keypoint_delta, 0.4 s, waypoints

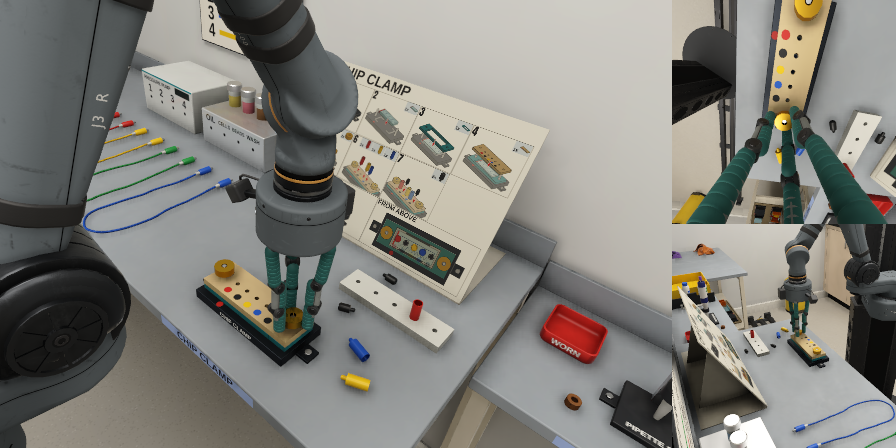R -13 446 421, -1 100 0, -22 0 98, 27. Base. Camera 502, 6 57 82, 100 -10 0

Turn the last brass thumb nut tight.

R501501501463500515540500482 B500500500
